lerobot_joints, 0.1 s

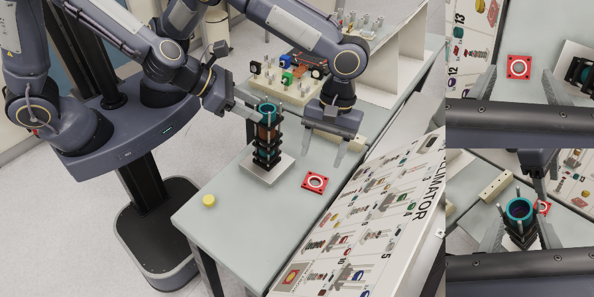R joints -68 40 -35 109 106 14 71, 464 157 206, 52 60 -61, 75 -66 0, 46. L joints -18 54 -44 65 32 68 84, 614 214 114, 7 -25 -97, -96 -28 1, 64. Torso joints 584. Base. Camera 834 -220 630, -56 41 -72, 67 74 -9
{"right_j1.pos": -67.5, "right_j2.pos": 40.2, "right_j3.pos": -34.8, "right_j4.pos": 108.9, "right_j5.pos": 105.6, "right_j6.pos": 13.7, "right_j7.pos": 71.2, "right_grip.pos": 41, "left_j1.pos": -18.3, "left_j2.pos": 54.0, "left_j3.pos": -44.2, "left_j4.pos": 64.8, "left_j5.pos": 32.1, "left_j6.pos": 68.3, "left_j7.pos": 84.2, "left_grip.pos": 58, "t1.pos": 584.3, "forward.pos": 0.0, "left.pos": 0.0, "turn_left.pos": 0.0}

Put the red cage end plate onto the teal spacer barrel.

{"right_j1.pos": -68.1, "right_j2.pos": 35.7, "right_j3.pos": -35.0, "right_j4.pos": 113.0, "right_j5.pos": 103.2, "right_j6.pos": 12.4, "right_j7.pos": 71.5, "right_grip.pos": 41, "left_j1.pos": -18.3, "left_j2.pos": 54.0, "left_j3.pos": -44.2, "left_j4.pos": 64.8, "left_j5.pos": 32.1, "left_j6.pos": 68.3, "left_j7.pos": 84.2, "left_grip.pos": 58, "t1.pos": 584.3, "forward.pos": -0.1, "left.pos": 0.1, "turn_left.pos": 0.0}
